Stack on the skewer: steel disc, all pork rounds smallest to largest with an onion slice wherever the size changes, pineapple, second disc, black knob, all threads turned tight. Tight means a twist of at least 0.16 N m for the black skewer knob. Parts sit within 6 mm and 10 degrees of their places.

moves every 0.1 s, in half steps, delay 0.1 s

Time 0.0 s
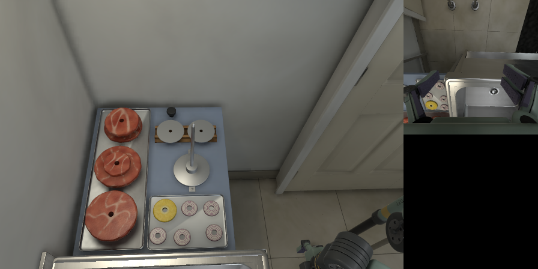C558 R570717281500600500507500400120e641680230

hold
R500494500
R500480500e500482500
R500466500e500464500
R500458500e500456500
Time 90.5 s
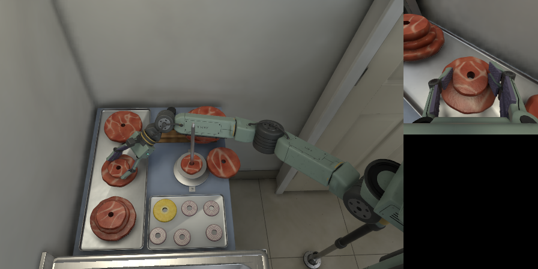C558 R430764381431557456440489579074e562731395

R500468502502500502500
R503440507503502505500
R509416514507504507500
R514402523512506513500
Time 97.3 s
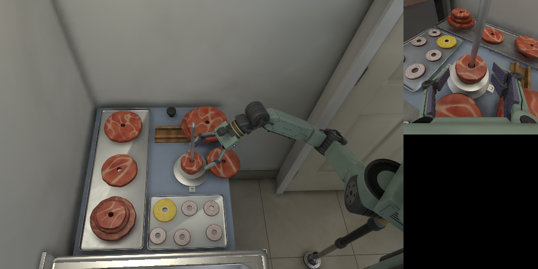C558 R509749388425558467452489587088e634758407

R534476431500508488500e500482512
R510484410502510488500e472480517
R487498404504512491500e447480518
R472510405505510495500
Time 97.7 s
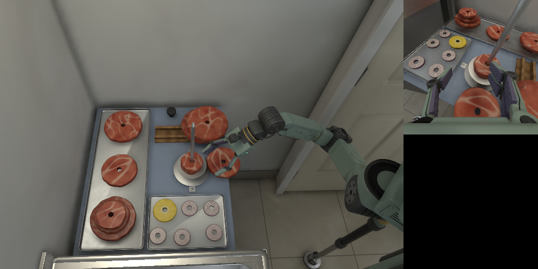C558 R514745373428564473458492590069e630754410

R465526409505508505500
R465538420504504513500
R469546431501500516500
R472548447499496514500
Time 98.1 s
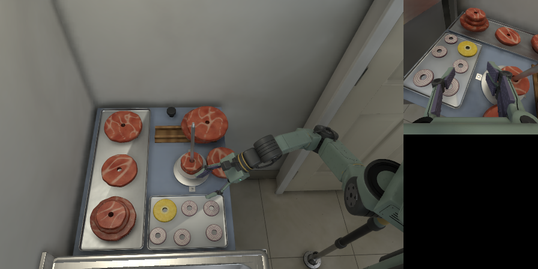C558 R507751354424562478463487592066e620761406

R478540467500496510500
R485528485
R493514496
hold
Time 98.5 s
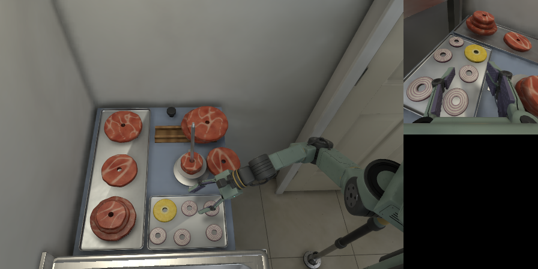C558 R503759347421557477463485591066e620766402

hold
hold
hold
R492508498
R487518495
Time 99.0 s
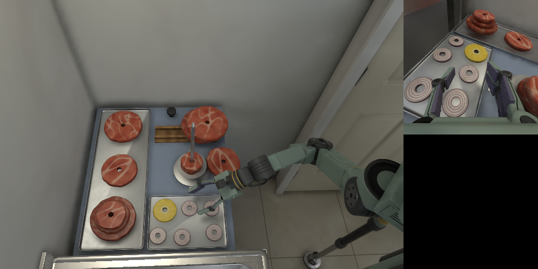C558 R502760347421557477463485591066e620766402

R481528492
R477534491
R479530492
R485522493
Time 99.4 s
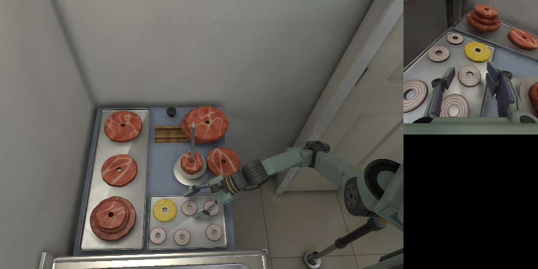C558 R497766346421557477462485591067e617769400

R493510496
hold
hold
R502500500500500500483
hold
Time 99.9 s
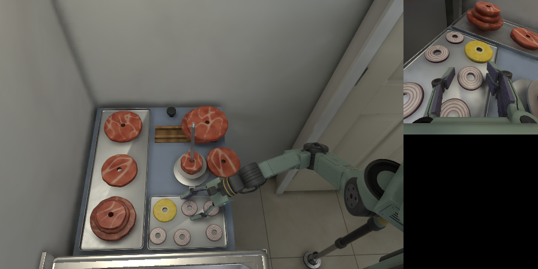C558 R496768345421557477462485591066e617770399

R500500500
hold
hold
hold
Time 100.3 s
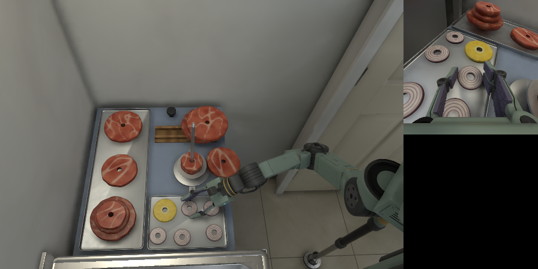C558 R496768345421557477462485591052e617770399

hold
hold
R500486500
R500470502
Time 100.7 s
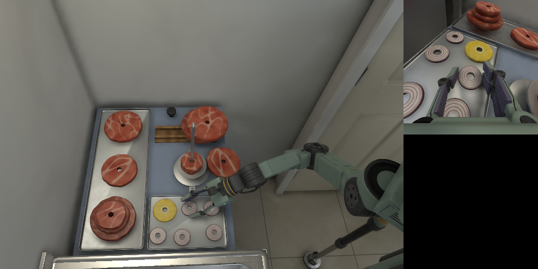C558 R496767345421557477462485591051e617769399

R501444506500498502500
R502422511497494504500
R504406521496492507500
R507404528496488509500
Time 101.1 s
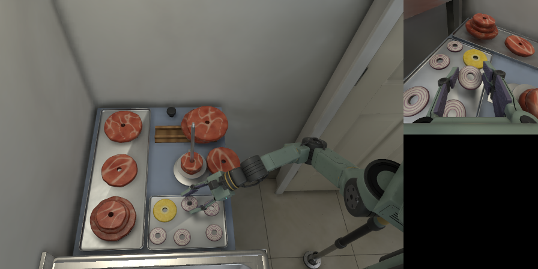C558 R497753347421555474460485590051e613762405

R507404534496488509500
R505402538496488507500
R504402533497490504500
R502398531
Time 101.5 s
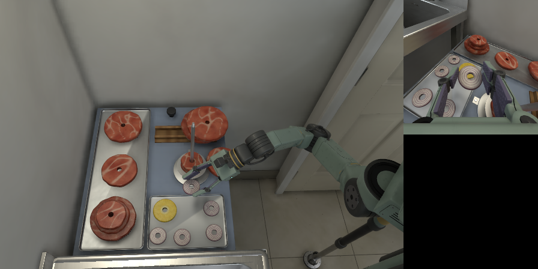C558 R498732355420550466453485587051e613749413

R502400521500498500500
R501398515500500498500
R498400518503504496500
R499400524503506496500
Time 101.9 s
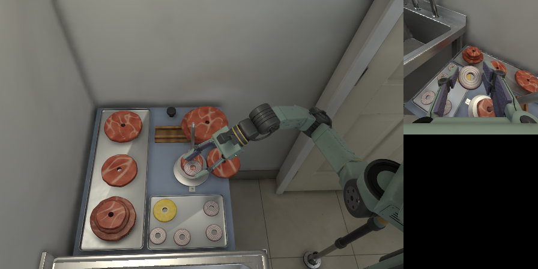C558 R499709359421551465452485587051e607730419

R499404536502508498500
R496408550504508499500
R494416560505510497500
R495430566505512495500
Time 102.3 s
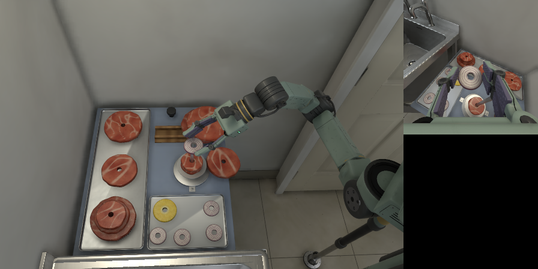C558 R498691367421554470456484588051e605717421

R498480563501510496500e504486501
R498526559498506498500
R497538544498504498500
R499522526
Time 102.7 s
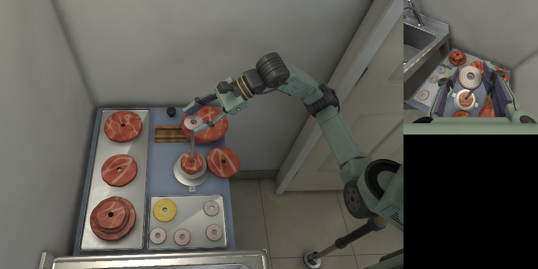C558 R498686382421557476462485591051e607714421

R500508510
hold
R500502500
hold
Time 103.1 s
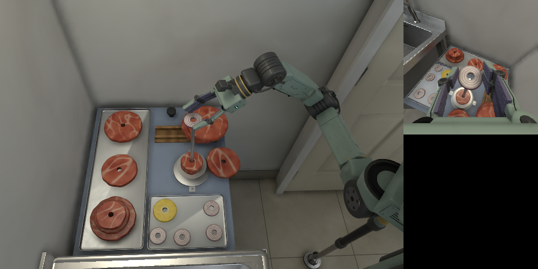C558 R498688384421557477462485591051e608715421

hold
hold
R500512500
R500524502
R500534502
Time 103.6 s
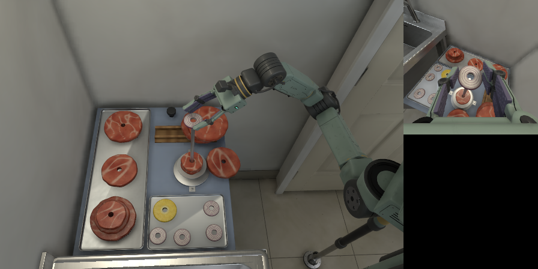C558 R498690384421557477462485591051e608717421

R502542500
R502552500
R500564502
R500582500
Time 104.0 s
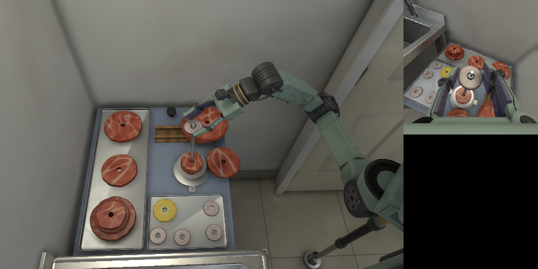C558 R498700384421557477462485591051e612725421

R500598500
R500604500
R500606500
R500606500e526578471
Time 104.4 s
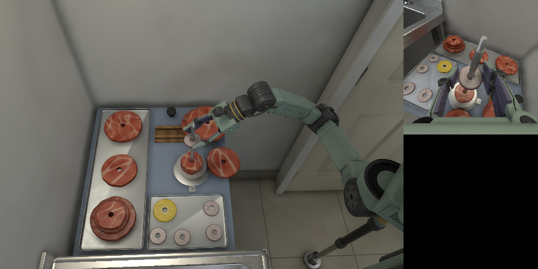C558 R498721384421557477462485591051e618742416

R500602500e525576466
R502592500
R502580498
R500556500
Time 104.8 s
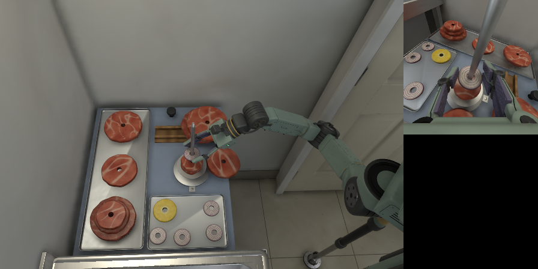C558 R498743384421557477462485591051e623756409

R500534500500500500515
R500516500
hold
hold
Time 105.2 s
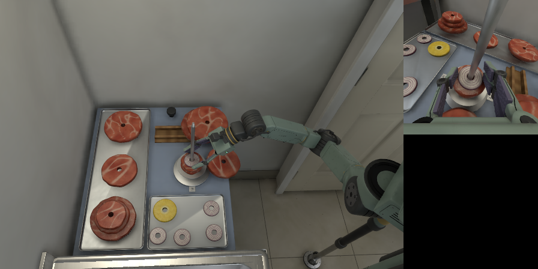C558 R498750384421556477462485591061e625759407

hold
hold
R513494505
R531488510
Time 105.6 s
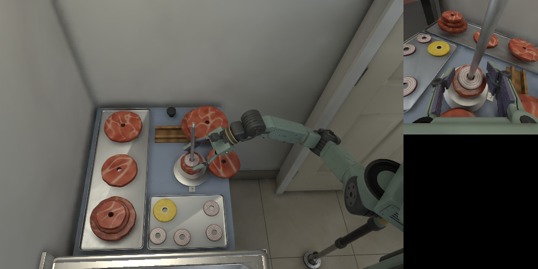C558 R498750384421557477462485591066e625759407

R556480517
R573472513500500498540
R566468478497502493540
R543470439495504487540
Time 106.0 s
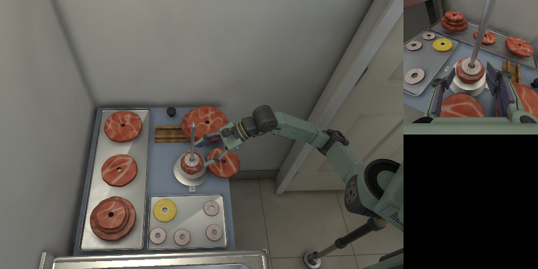C558 R511744386421557477463485592069e635758407

R509478412495504485540
R479482400495506485500
R451488409495508485500
R432494421496508487500
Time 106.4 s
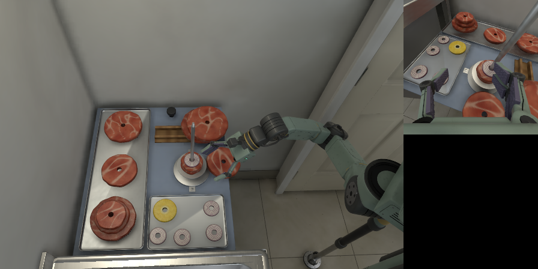C558 R512740369426564478465492593096e626751412

R415496436498508491500
R406498451499508496500
R400500458500510500500e392478478
R400504458502510502500
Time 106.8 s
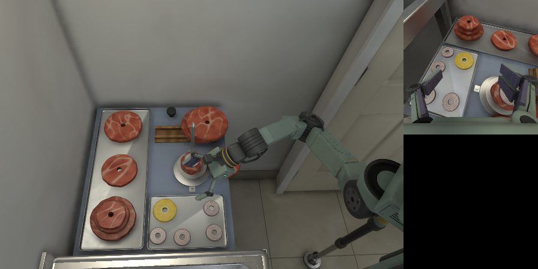C558 R492739354430569482471496596112e594740412

R399508455503510505500
R402512458503510507500
R399512463502508511500
R394514469502506513500
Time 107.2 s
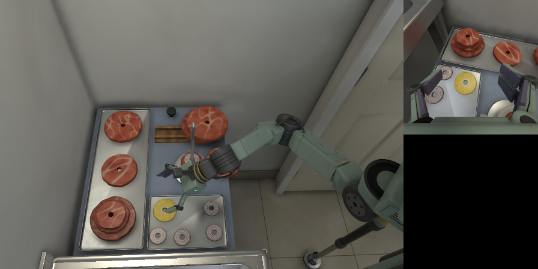C558 R470741344427568488479494597112e575736404

R394510471501504515500
R398506469501502516500
R406514471501500515500
R423526478502500511500
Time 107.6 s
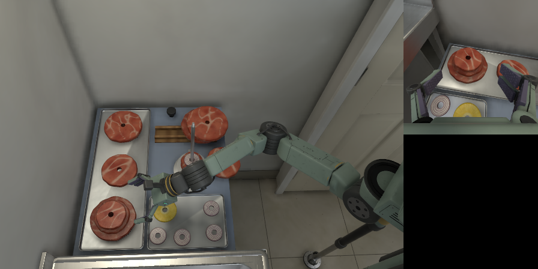C558 R447742337421560490482492598112e562736394

R447528487500500508500
R472524496
R489514504
R498506502
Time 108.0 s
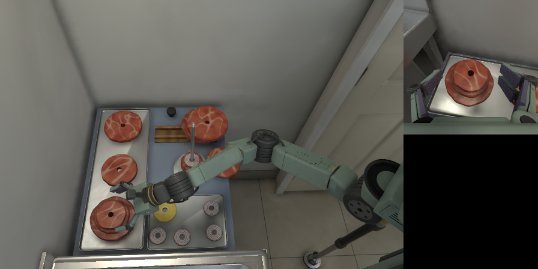C558 R437747334419557491482490598112e558737389

hold
hold
R500502502
hold
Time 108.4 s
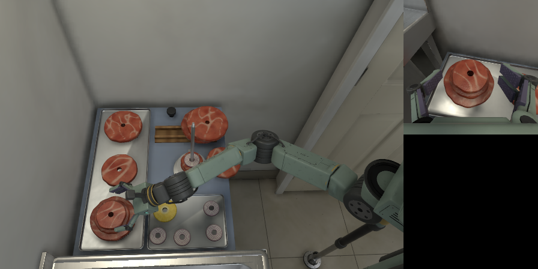C558 R437748334418557490482490598112e559738389

hold
hold
R494508499
R486518499
R480530498
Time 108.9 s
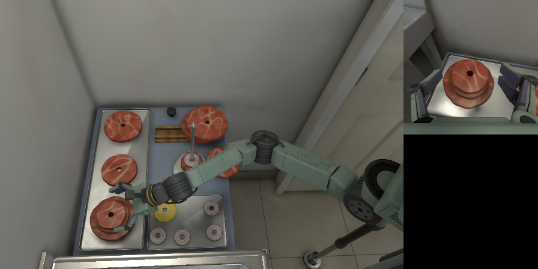C558 R435750334418557490482490598112e558738388

R476532497
R480528498
R484522497
R493512496
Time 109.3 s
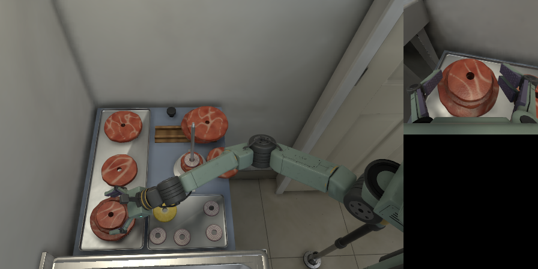C558 R431756334418557490482490598112e556740386

R498504500
hold
R500500502500500500477
R500500500
hold
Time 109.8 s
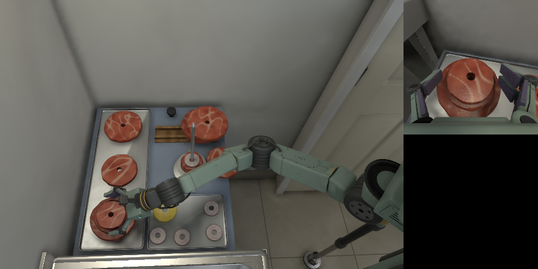C558 R431757334418557490482490598108e556740385

hold
hold
hold
hold
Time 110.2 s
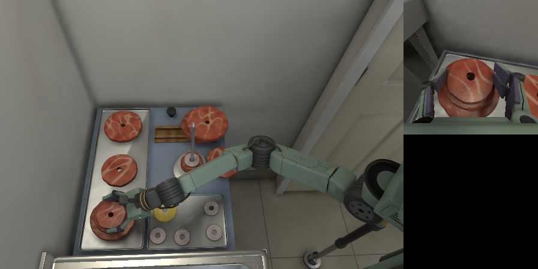C558 R431757334418557491482490598091e556740385

hold
R500486500500500500493
R502470502
R511444508500498502500
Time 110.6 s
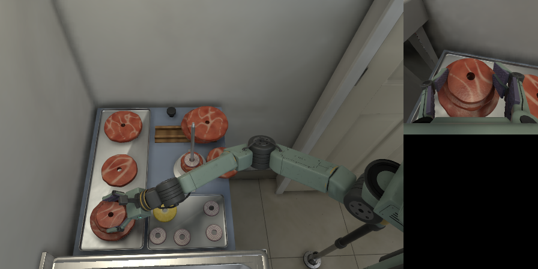C558 R431755334418557491482490598090e556739386

R523426519499496504500
R540420533499494506500
R554424546500492508500
R562430549500490508506
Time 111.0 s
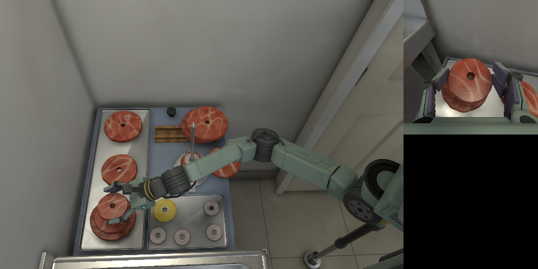C558 R438739339417554488479490597088e562735395

R564432549499490506500
R560430549499492504500
R558426546502492502500
R556420544502494498500
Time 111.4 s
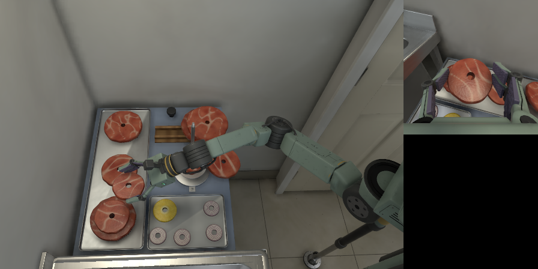C558 R451724350415550482473489596088e574731405

R553420541
R555416544501500496500
R558420546501502494500
R560424549501504494500
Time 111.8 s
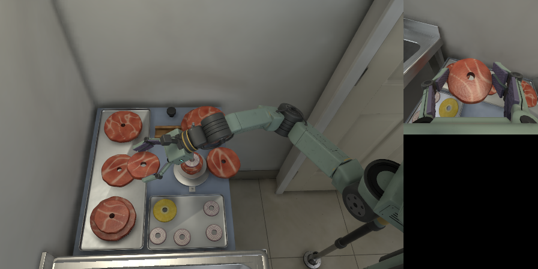C558 R464706359417552482472488595088e581720412

R559428551503504495500
R563430553503506495500
R567432554501506494500
R569440555499508496500
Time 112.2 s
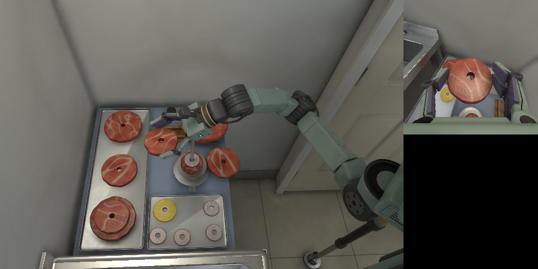C558 R477691370418556486475487596088e590711417

R571452553499510496500
R564488546498508498500
R554526535496506499500
R536534526
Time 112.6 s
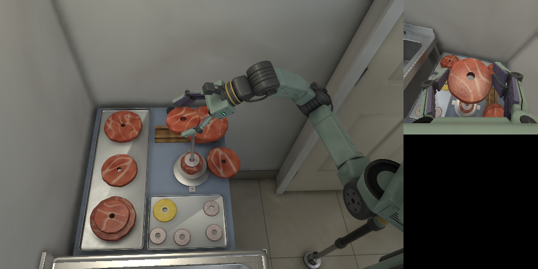C558 R492684380419557490481489597088e602711420

R521522516498502500500
R509508506
hold
hold
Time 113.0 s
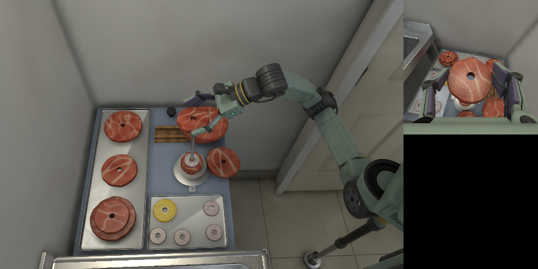C558 R496689383418557491482490598088e605714421

hold
hold
R502510502
R504522503
R502534502
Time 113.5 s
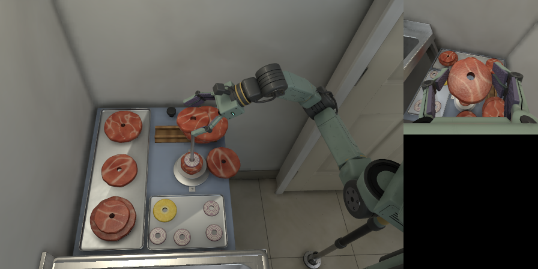C558 R496690384419557491482490598088e605715421

R500540500
R500550500e509544496
R502558500
R500576500
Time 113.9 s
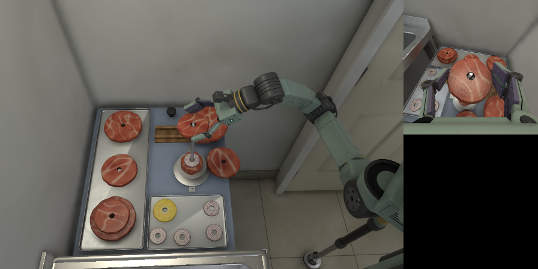C558 R497700384418557491482490598088e609725420

R500594500
R500602500
R500602500
R502602500
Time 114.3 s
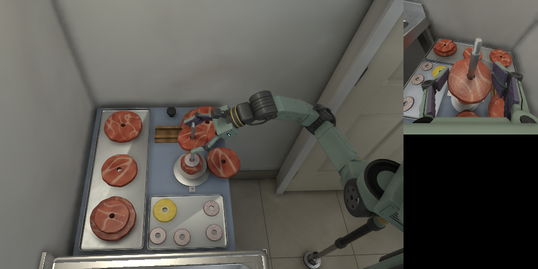C558 R496721384418557491482490598088e615742416

R502602500
R500588500
R500576500
R502554500
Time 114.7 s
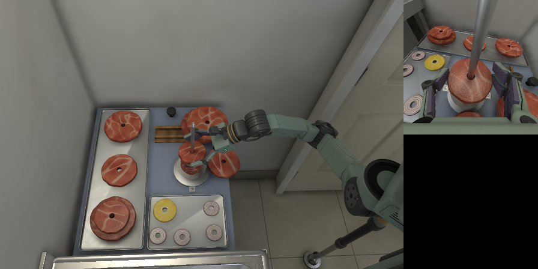C558 R496740384418557491482490598088e620753411

R502532500500500500517
R500514498
hold
hold
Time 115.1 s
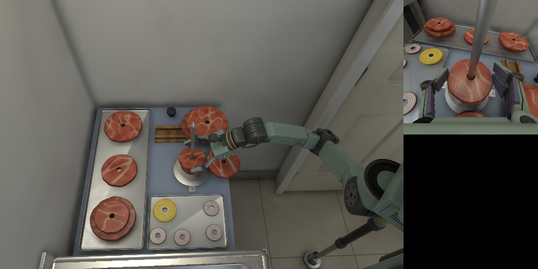C558 R496748384418557490482490598096e623759408

hold
hold
hold
hold
R514496503
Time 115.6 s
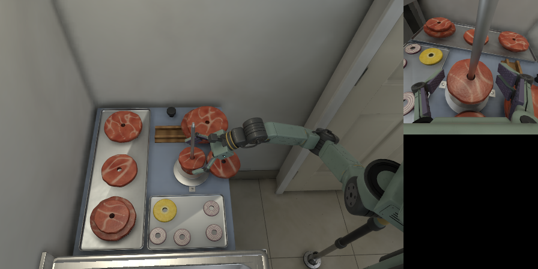C558 R496748384418557490482490598105e623759408

R530490504
R554482507
R571476512498500500500
R562474527488504498500
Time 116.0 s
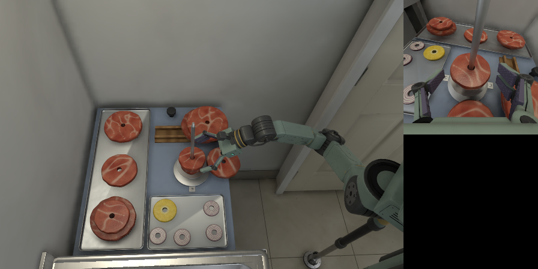C558 R505746385418557491482490598105e628759407

R539480540476508497460
R511490549470510496460
R488498551466512495460
R476500546466514497460
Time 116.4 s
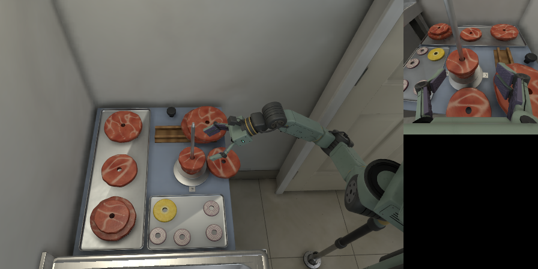C558 R511742395419556485490512599092e635759406

R473500544466516497460
R474500538468516496460
R474498536469516494461
R471498533469518494500
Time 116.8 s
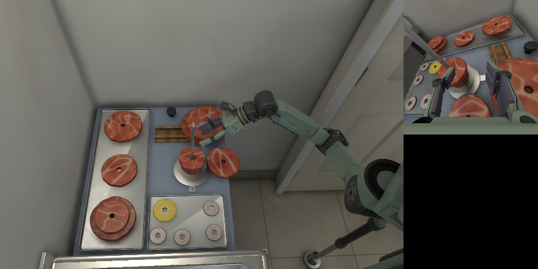C558 R505742404419555480502537593056e630758408

R469498533471520494500
R461502531473520493500
R451506533473522493500
R438514534473524493500
